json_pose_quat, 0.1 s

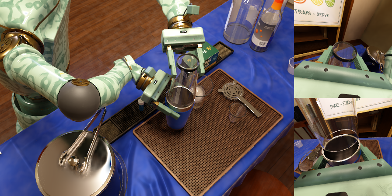R 630 -282 135, 87 -41 -28, -42 -91 0, 88. L 627 -294 302, 16 -95 -28, -99 -17 1, 63. Camera 544 -777 840, -3 59 -81, 100 6 0
{"right": {"position": [0.630, -0.282, 0.135], "rotation": [0.129, 0.779, -0.174, 0.588], "gripper": 0.088}, "left": {"position": [0.627, -0.294, 0.302], "rotation": [0.391, 0.614, -0.514, 0.455], "gripper": 0.063}}

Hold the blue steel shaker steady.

{"right": {"position": [0.629, -0.282, 0.136], "gripper": 0.078}, "left": {"position": [0.627, -0.293, 0.302], "rotation": [0.390, 0.613, -0.514, 0.456], "gripper": 0.053}}
